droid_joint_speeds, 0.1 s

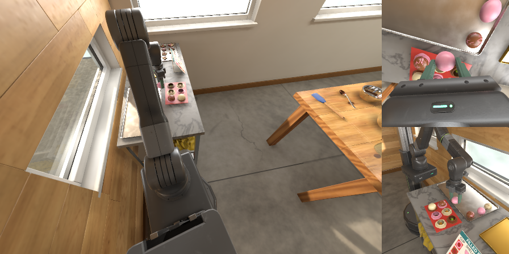R joints 5 55 60 0 64 -103, 682 -117 101, 0 1 -100, 99 13 0, 50. Torso joints 462. Base. Camera -101 -27 692, 52 -21 -83, -37 -93 0

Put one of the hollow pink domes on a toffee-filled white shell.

[0.24, 0.03, 0.02, -0.03, -0.03, -0.45, 0.56, 0.000, 0.000, 0.000, 0.00]
